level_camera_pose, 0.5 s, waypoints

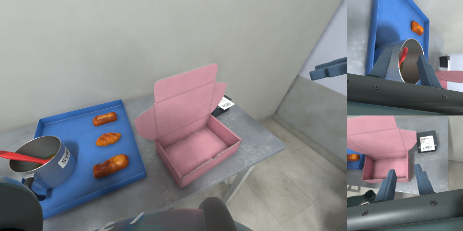R 330 156 316, -51 64 57, 75 1 66, 34. L -517 362 227, 31 53 79, 70 -69 18, 48. Base. Camera 530, 0 68 74, 100 0 0
R582539329449564557575501566034 L371590307531553579570431518048 B500500500

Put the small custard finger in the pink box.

L365589320541555573581442498082 B500499500
